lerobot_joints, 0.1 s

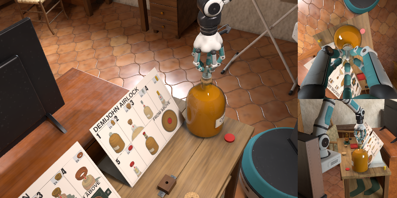R joints -3 23 103 0 54 -58, 585 29 345, 0 0 -100, 48 88 0, 32, tips 0 -23 146, 23 -7 146, 14 20 145, -14 19 146, -22 -7 145. Torso joints 785. Base. Camera 887 903 1033, -5 -73 -68, -98 16 -10
{"j1.pos": -3.1, "j2.pos": 22.9, "j3.pos": 102.9, "j4.pos": 0.1, "j5.pos": 54.1, "j6.pos": -58.0, "grip.pos": 20, "thumb_x.pos": 0.0, "thumb_y.pos": -23.1, "thumb_z.pos": 145.7, "index_x.pos": 23.3, "index_y.pos": -7.0, "index_z.pos": 145.7, "middle_x.pos": 14.2, "middle_y.pos": 20.1, "middle_z.pos": 145.4, "ring_x.pos": -13.9, "ring_y.pos": 19.3, "ring_z.pos": 145.5, "little_x.pos": -22.0, "little_y.pos": -7.0, "little_z.pos": 145.1, "t1.pos": 785.4, "forward.pos": 0.0, "left.pos": 0.0, "turn_left.pos": 0.0}

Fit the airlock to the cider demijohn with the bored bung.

{"j1.pos": -3.1, "j2.pos": 23.5, "j3.pos": 103.0, "j4.pos": 0.0, "j5.pos": 53.4, "j6.pos": -58.0, "grip.pos": 11, "thumb_x.pos": 0.0, "thumb_y.pos": -3.8, "thumb_z.pos": 135.1, "index_x.pos": -2.7, "index_y.pos": 3.0, "index_z.pos": 128.8, "middle_x.pos": 0.9, "middle_y.pos": -3.8, "middle_z.pos": 130.3, "ring_x.pos": 2.5, "ring_y.pos": -2.3, "ring_z.pos": 130.1, "little_x.pos": 0.0, "little_y.pos": -0.8, "little_z.pos": 133.1, "t1.pos": 785.3, "forward.pos": 0.0, "left.pos": 0.2, "turn_left.pos": 0.0}
